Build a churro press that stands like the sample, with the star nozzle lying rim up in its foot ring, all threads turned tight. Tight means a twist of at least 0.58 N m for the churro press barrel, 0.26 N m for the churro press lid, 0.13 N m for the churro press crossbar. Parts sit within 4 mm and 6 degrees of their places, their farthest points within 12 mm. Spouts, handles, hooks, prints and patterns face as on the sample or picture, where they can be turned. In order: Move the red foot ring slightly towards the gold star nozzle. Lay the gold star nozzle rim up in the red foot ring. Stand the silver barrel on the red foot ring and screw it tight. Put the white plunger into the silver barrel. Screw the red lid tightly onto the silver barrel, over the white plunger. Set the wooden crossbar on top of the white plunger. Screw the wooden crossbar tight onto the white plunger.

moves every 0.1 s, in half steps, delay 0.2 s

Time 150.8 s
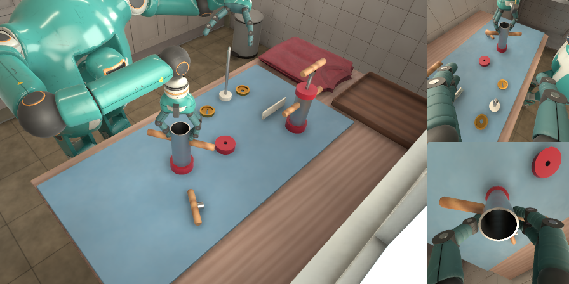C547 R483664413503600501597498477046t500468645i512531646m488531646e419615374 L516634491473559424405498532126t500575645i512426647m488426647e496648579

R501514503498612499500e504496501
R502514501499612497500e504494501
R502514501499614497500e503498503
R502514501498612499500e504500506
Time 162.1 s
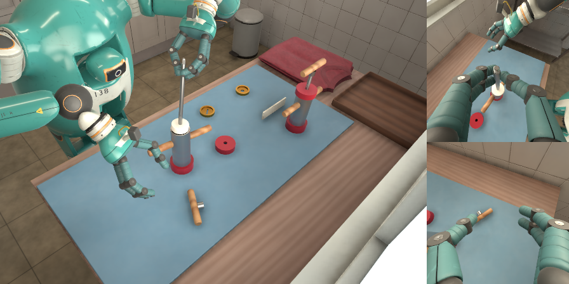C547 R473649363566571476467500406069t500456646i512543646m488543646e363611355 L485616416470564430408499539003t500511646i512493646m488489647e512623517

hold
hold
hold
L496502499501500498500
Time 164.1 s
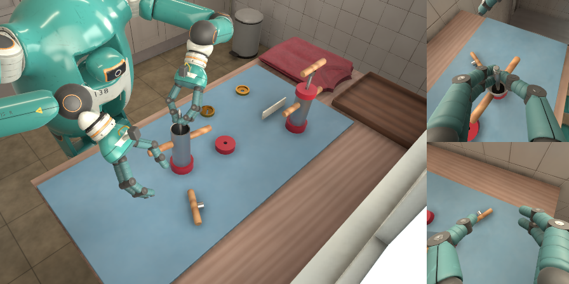C547 R473649363566571476467500406069t500456646i512543646m488543646e363611355 L482652413474569433408504539002t500511645i512493646m488489647e511641520

hold
L502506501t500493497i500503499m500508497
Lt500497499i500501500m500503499
L500504500501500498500t500501500i500499500m500499500
Lt500502500i500498500m500498500
Lt500503500i500496500m500496500
L502504501t500504500i500495500m500495500
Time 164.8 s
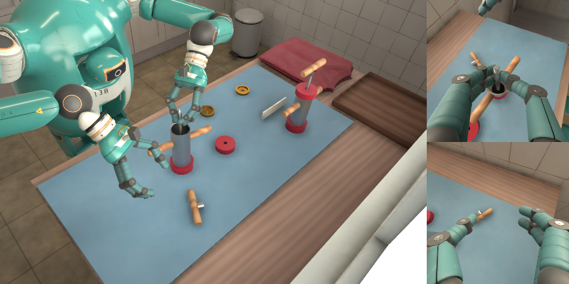C547 R473649363566571476467500406069t500456646i512543646m488543646e363611355 L482652413475569433408505539005t500512646i512492647m488488647e511641521

Lt500512500i500486500m500489500
L504498506t500519500i500480500m500483500
L506496513502498501500t500524500i500474500m500477500
L509492527t500526500i500472500m500474500
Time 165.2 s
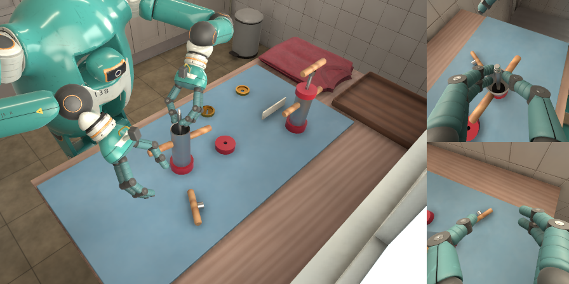C547 R473649363566571476467500406069t500456646i512543646m488543646e363611355 L482653414475570433408505539022t500520646i512483647m488481647e511641521

L517488539501498503500t500521500i500477500m500478499
L528480543507490509500
L541474544518478516500
L556472537530460527500
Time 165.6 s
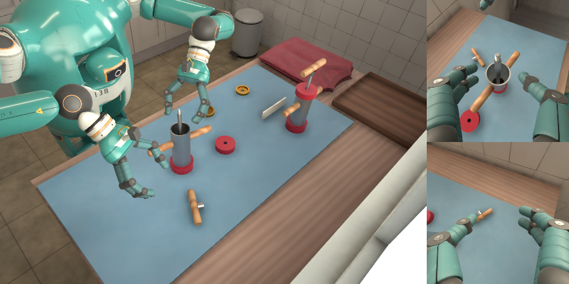C547 R473648363566571476467500406069t500456646i512543646m488543646e363611355 L485651420475570433407502537079t500549646i512453647m488453647e512639528

L572474531542444536500
L580488527547432538500
L579506523548422536500
L566532518547416534500
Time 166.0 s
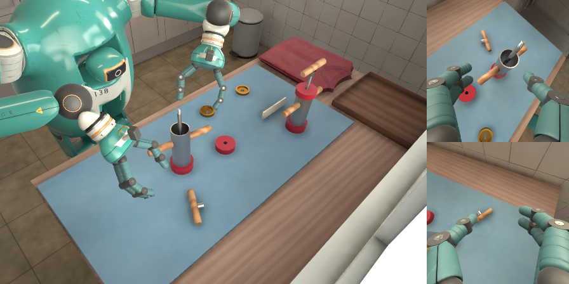C547 R473648363566571476467500406069t500456646i512543646m488543646e363611355 L499646428479581445403476501086t500552646i512449647m488449646e514629528

L551554514545414528500
L534578507545412522500
L523592503543408517500
L516600502541406512500
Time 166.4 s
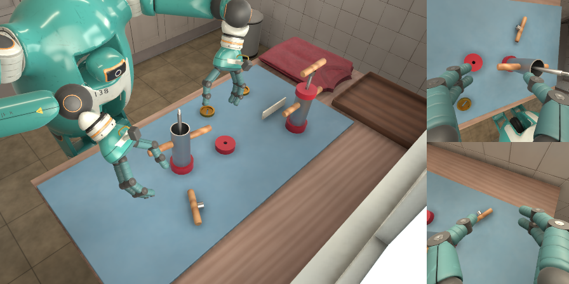C547 R473649363566571476467500406069t500456646i512543646m488543646e363611355 L512655433487593466431466435086t500552646i512449647m488449646e513625523

L514598501536406506500
L511586500532414500500
L508572501527426498500
L504548500517448496500
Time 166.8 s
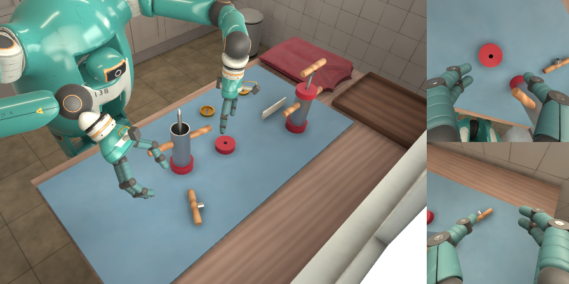C547 R473649363566571476467500406069t500456646i512543646m488543646e363611355 L516676434496599489493489401086t500552646i512449647m488449646e511629513

L502528501510468496500
L500512500
L500502500500496500500
hold
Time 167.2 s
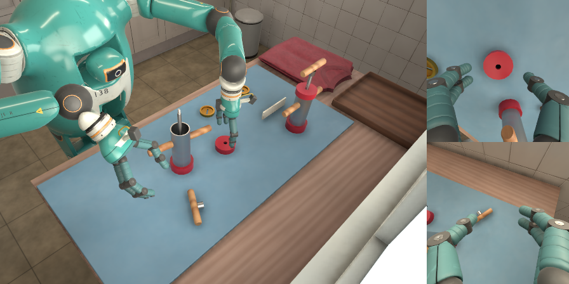C547 R473648363566571476467500406069t500456646i512543646m488543646e363611355 L517686434500600501528501404086t500552646i512449647m488449646e510632509

L500500500
hold
L499504497
L499510497
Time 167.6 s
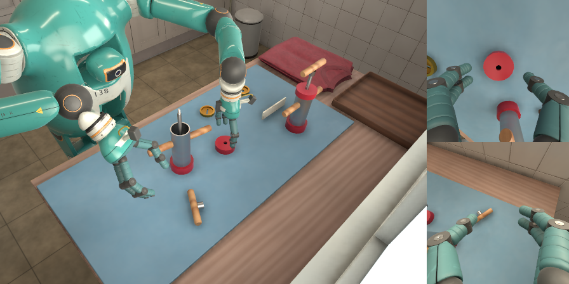C547 R473649363566571476467500406069t500456646i512543646m488543646e363611355 L517685434500600500529500404086t500552646i512449647m488449646e510632509

L496520499
L496528499
L496534499
L499536497
